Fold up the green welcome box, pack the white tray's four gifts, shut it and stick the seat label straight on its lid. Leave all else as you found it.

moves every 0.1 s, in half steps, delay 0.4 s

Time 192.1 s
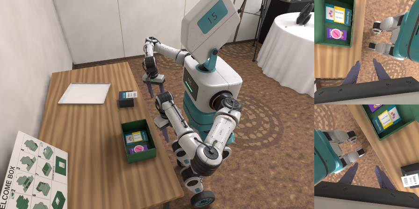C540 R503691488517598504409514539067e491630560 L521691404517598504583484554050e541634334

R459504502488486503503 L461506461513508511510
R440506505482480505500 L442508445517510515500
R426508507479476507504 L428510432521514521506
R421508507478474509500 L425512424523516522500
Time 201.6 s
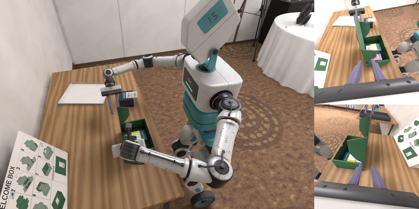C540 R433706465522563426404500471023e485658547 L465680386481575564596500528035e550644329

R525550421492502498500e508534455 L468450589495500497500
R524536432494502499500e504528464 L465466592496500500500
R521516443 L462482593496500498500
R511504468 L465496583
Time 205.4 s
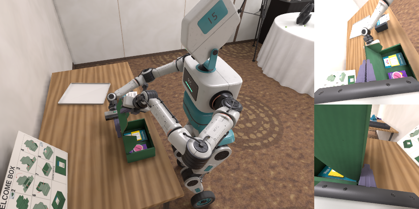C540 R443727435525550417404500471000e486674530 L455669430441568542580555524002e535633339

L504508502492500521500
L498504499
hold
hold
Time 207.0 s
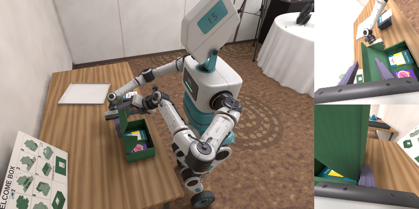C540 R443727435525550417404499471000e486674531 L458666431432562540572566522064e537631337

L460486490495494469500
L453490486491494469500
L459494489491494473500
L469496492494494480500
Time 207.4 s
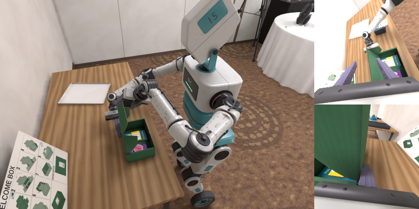C540 R443727435525550417404499471000e487674530 L457657431449575543586544526078e533625342

L481496493496496489500
hold
hold
hold
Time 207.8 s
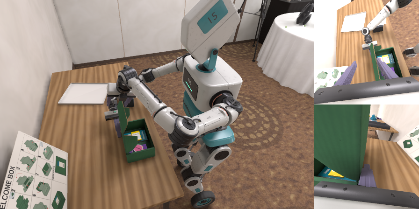C540 R443728435525550417404499471000e487674530 L448655429467587537593524527078e522620354

L501512498501500498500
L503524499503500495500
L502528501503500495500
L504524502502500496500e502504496
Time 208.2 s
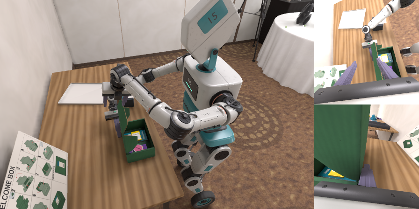C540 R443727435525550417404499471000e487674530 L446654428471589535594520528078e520618358

L515522505498500504500
L527518509496500513500
L535524510493500519500
L537528511492500521500
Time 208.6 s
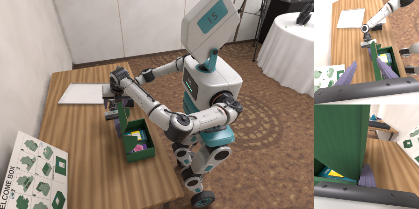C540 R443727435525550417404499471000e487674530 L446658428473589537594517528078e519621357

L535534510494500517500
L530540508497502512500
L523548507496502509500
L520552505
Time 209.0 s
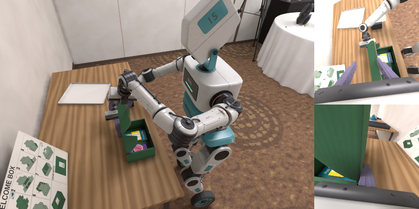C540 R443727435525550417404499471000e486674530 L452662430466587535593525528078e523621352

L518550504496500503500
L514544502
L506528501e502504496
L501512498500500500500
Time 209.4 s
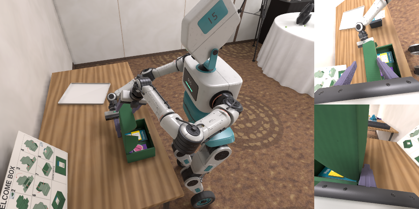C540 R443727435525550417404499471000e486674530 L459670432457584532590535527078e527624347

hold
hold
L508514502499500497500
L518530504501500494500
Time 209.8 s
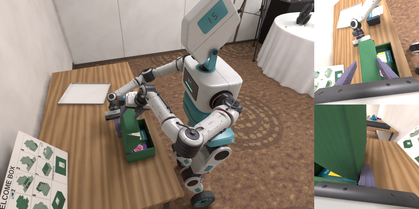C540 R443727435525550417404499471000e487674530 L462678433456584531589537527078e528626346

L529546509503500484500
L539558512506500474500
L540564513506500474500
L537566511505500480500
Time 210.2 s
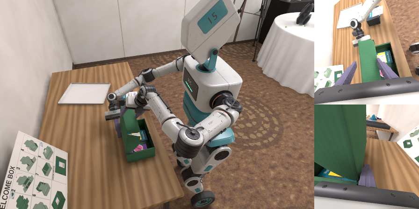C540 R443727435525550417404499471000e487674530 L462679433457584532589536527078e528627346

L530562508501500494500
L523558507495500511500e502516496
L522558506491500523497e502516496
L518556504491500527500e501524498
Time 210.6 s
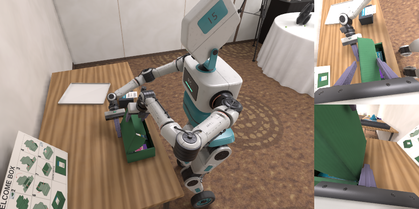C540 R443727435525550417404499471000e486674530 L470690435470589535594520529078e527632346

L510534503496500518500
L502512501
hold
hold
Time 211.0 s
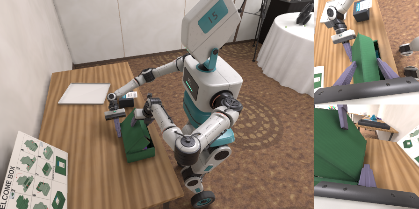C540 R443727435525550417404499471000e487673530 L476702437465587533592527528079e527637345

hold
hold
L502520501497500507500
L504536502495500511505
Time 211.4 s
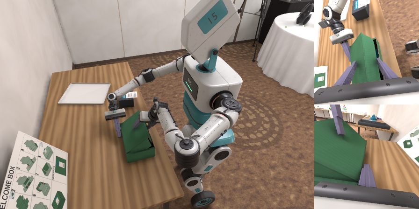C540 R443727435525550417404499471000e486674530 L477707437458585532590535527078e527639344

L500532500501500498500
L492522498506500483509
L492516498507500477500
L496512500507500477500
L500512500508500475500
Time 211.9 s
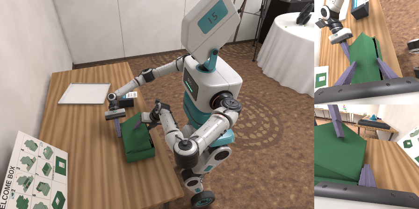C540 R443727435525550417404499471000e486674530 L478710437454583530588539526078e527642345

L500512500508500475500
L500510500506498474500
L502508501507498472500
L507510503510500469500
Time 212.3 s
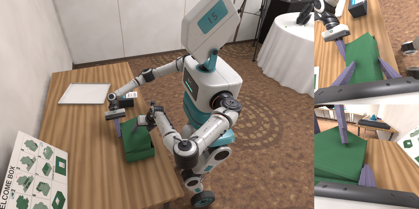C540 R443727435525550417404499471000e486674530 L477713437466587534593525528088e527642345

L512510503511500468500e489514513
L510508503508500469500e485510517
L505506503507500472500
L504506502506500483500
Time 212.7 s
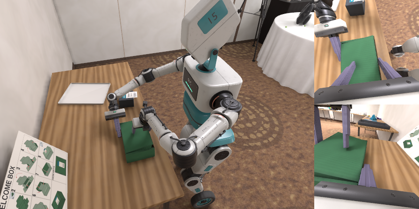C540 R443727435525550417404499471000e486674530 L477715437483590539595506529087e525643346

R496500503 L505504503
R482498514 L505480503501502494500
R467492526502500501500 L505450503
R468480544504500500500 L499428502497500505500
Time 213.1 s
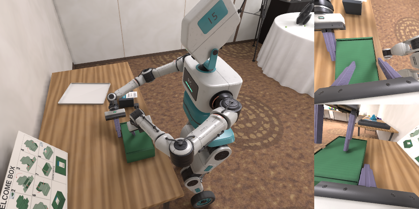C540 R443727435525550417404499471000e487674530 L478716437502589545594483529087e523645349

R475468561508500502500 L502432501496500513500
R477462571510500503500e495464542 L502458501497500512500e508468493
R479460572510500503500e495462542
R480460570510500503500e497464539
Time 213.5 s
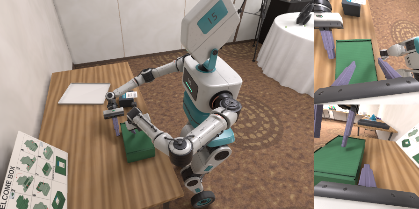C540 R439727438525550417404499471000e486673529 L478710438506588546594479528087e523644349

R481462568510500503500e498468532
R486468557507498503500e498472523
R490476544505498503500
R493486523
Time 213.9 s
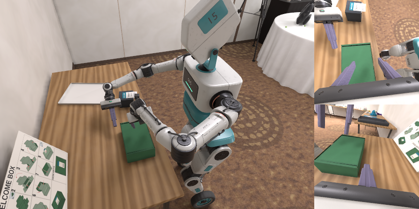C540 R434719453524556421404500471000e484666537 L479701438499590544595487529087e524637348

R497496507
hold
hold
R501474498 L501488479499492502492
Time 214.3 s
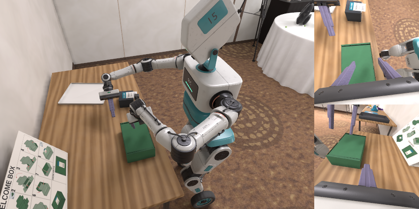C540 R430712466523561424404499471000e484660543 L479701438499590544595487529087e524638348

R503450504500500500516 L503478453496484503475
R512440517499500511500 L506476423493476505500
R521448530498502523530 L507482401489468508460e572480442
R529466541497502530500 L511484394489466508460e580478445
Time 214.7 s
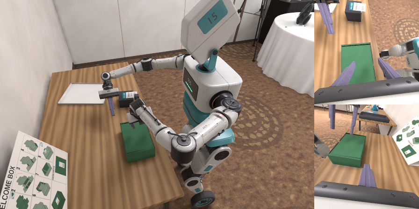C540 R430711467523561424404499471000e484659543 L479701438499590544595487529087e524638348

R534484545498500532535 L511484394489466508460
R534492545497500534500 L507486393490464506478
R534492545495500533500 L508486391490464506463
R536490546495498533500 L510486392489466508500
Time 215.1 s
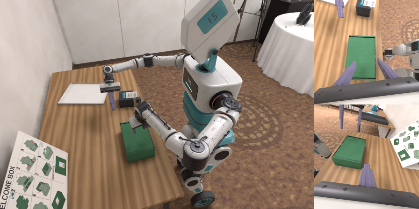C540 R432700470517563424405491471000e488655554 L480696422488591538588493546071e536634338

R534490545497498534500 L510484396489468508460
R534492545498500532500 L509488411490472506475
R534492545496500531500 L507492430492478503500
R534492545496500531500 L503494461495488502500e521494497
